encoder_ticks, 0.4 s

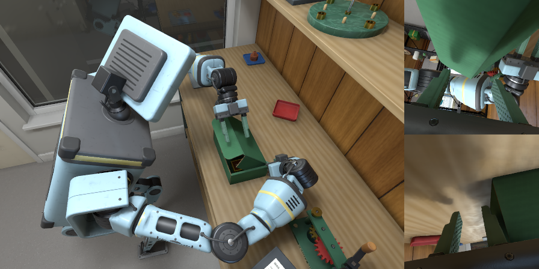R joints 112 34 -72 65 -65 76 -65, 651 -155 36, -1 68 -73, -100 -1 -1, 31. L joints 130 19 -77 93 -71 57 -18, 509 -107 198, 0 -76 -65, 100 -1 2, 62. Torso joints 297. Base. Camera 286 -560 816, 14 62 -77, 97 -26 -4
3327,2438,1230,2785,1306,2915,1304,31,3525,2260,1175,3101,1245,2693,1839,62,297,0,0,2048

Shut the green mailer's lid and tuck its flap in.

3337,2447,1210,2799,1320,2903,1307,31,3541,2234,1162,3073,1265,2684,1845,62,296,0,0,2048
